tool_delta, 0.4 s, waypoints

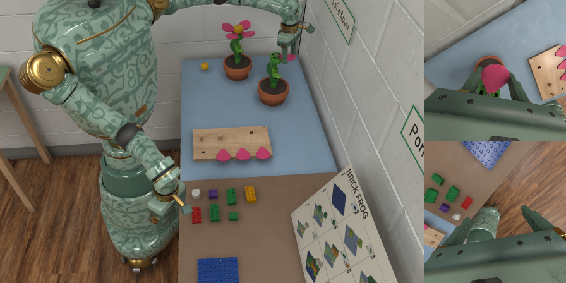R -157 970 623, -4 100 3, -55 0 -84, 110. L 291 921 1353, 8 99 -9, -61 -2 -79, 56. Base. Camera 1896, -2 72 69, 100 3 0

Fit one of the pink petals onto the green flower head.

L499499506500500500489 B500500500
